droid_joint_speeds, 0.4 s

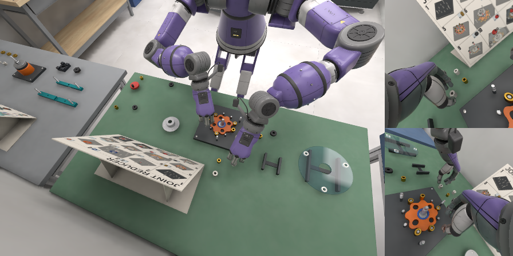R joints 84 23 -58 108 42 -86 36, 518 12 89, -3 -2 -100, 87 50 -3, 24, tips 15 27 124, 23 67 125, 6 66 125, -10 40 65. L joints 123 41 -112 92 62 -47 57, 623 158 64, 0 0 -100, -99 15 0, 25, tips 15 -27 124, 23 -66 126, 6 -67 125, -10 -40 66. Torso joints 418. Base. Camera 876 135 696, -42 -24 -88, -36 93 -8

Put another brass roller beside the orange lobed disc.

[-0.21, 0.65, 0.26, 0.17, 0.32, 0.31, -0.37, 0.74, 0.000, 0.000, 0.000, 0.000, 0.000, 0.000, 0.000, 0.000, 0.000, 0.000, 0.000, 0.000, -0.12, -0.36, 0.06, -0.24, -0.16, -0.23, 0.45, 0.74, 0.000, 0.000, 0.000, 0.000, 0.000, 0.000, 0.000, 0.000, 0.000, 0.000, 0.000, 0.000, 0.000, 0.000, 0.000, 0.000]
